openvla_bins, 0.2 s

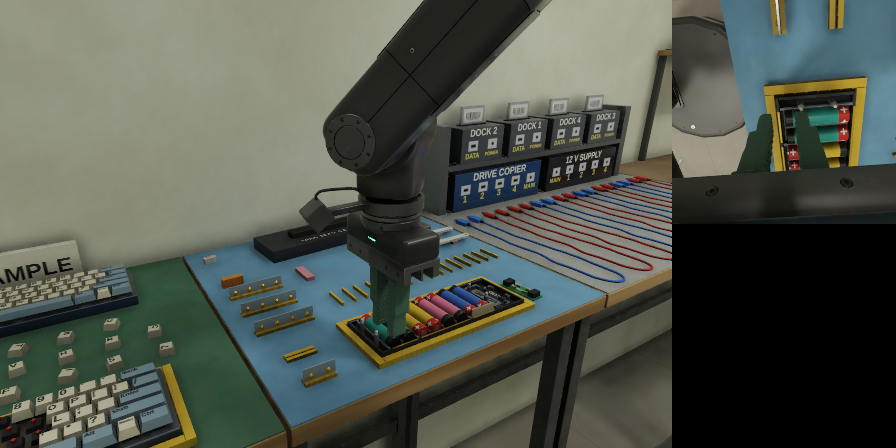R 62 111 534, 3 94 35, -49 -29 82, 19. Base. Camera 337, -2 -94 -34

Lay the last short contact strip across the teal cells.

93 136 111 128 128 128 45 128 128 128
